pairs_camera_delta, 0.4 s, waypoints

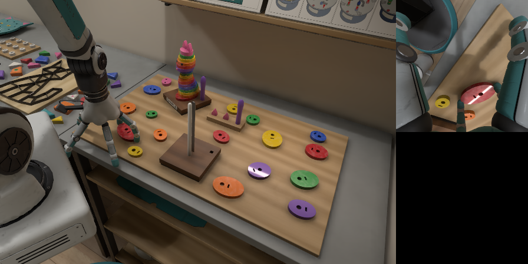R -260 20 807, -1 75 66, 75 -43 50, 158, tips 0 -118 127, 110 -36 131, 50 63 147, -49 62 147, -110 -36 131. Base. Camera 570, 3 -76 -65

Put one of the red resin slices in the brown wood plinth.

position x=+5 y=-11 z=-10 rotation rx=-0.2 ry=+0.1 rz=-0.1 grip=-5 thumb thumb_x=+0 thumb_y=+0 thumb_z=+0 index index_x=+2 index_y=-1 index_z=-2 middle middle_x=-18 middle_y=-5 middle_z=+2 ring ring_x=+13 ring_y=-4 ring_z=+0 little little_x=-2 little_y=-1 little_z=-2 | base forward=+0 left=+0 turn_left=+0.0
